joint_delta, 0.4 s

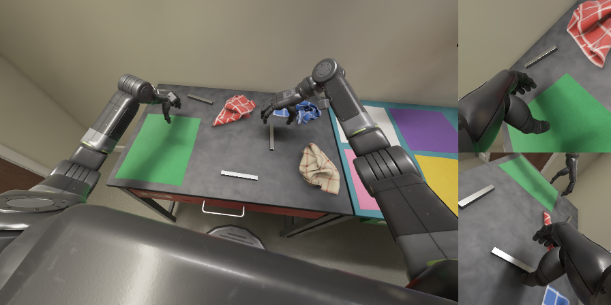R joints 61 12 -44 55 78 -87 -69, 548 -54 949, 0 0 -100, -13 99 0, 74, tips 15 2 124, 21 91 126, 4 92 125, -12 92 122, -28 94 107. L joints 24 43 -13 95 40 -71 12, 519 372 919, -1 0 -100, -100 3 1, 74, tips 15 -2 124, 21 -91 126, 4 -92 125, -12 -92 122, -28 -94 107. Torso joints 373. Base. Head 14 58. Camera 60 18 1450, 51 12 -85, 24 -97 0

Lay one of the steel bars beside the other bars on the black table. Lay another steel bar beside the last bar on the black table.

R494499499498497506495468t500514500i500486500m500486500r500484500l500484502 L607441450376492518441468t500486500i500513500m500514500r500516500l500516502
